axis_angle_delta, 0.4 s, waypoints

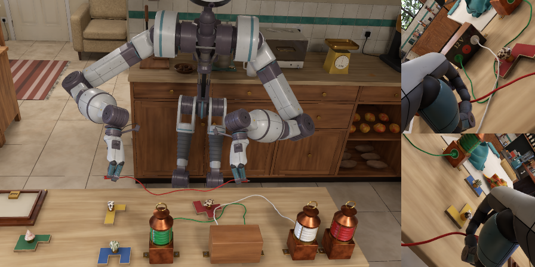R 640 -337 82, 16 -23 -96, 95 30 8, 0, tips 23 48 133, 27 68 136, 9 55 84. L 607 179 84, 12 23 -97, -99 4 -12, 0, tips 24 -48 133, 28 -68 135, 9 -55 84. Base. Camera 1848 21 1035, -86 -1 -51, -4 100 5

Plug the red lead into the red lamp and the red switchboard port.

right position: -0.4 9.9 0.8; rotation: -0.19 -0.13 0.97 11.8; thumb: 0.1 0.3 -0.1; index: 0.0 -0.3 -0.2; middle: 0.0 0.1 0.0
left position: 2.7 5.6 1.3; rotation: 0.20 -0.19 -0.96 12.9; thumb: 0.1 -0.6 -0.3; index: 0.1 0.6 -0.3; middle: 0.0 0.0 0.0
base: 0.0 0.0 0.0
